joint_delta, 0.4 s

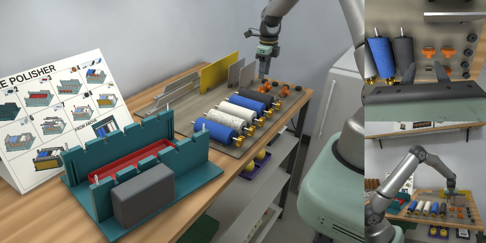R joints 43 43 4 88 -4 49 -42, 481 -378 939, 0 0 -100, 7 -100 0, 44. Torso joints 574. Base. Camera 35 725 1408, 53 -67 -52, -79 -61 0

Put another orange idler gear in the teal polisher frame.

R506531489491509477520500
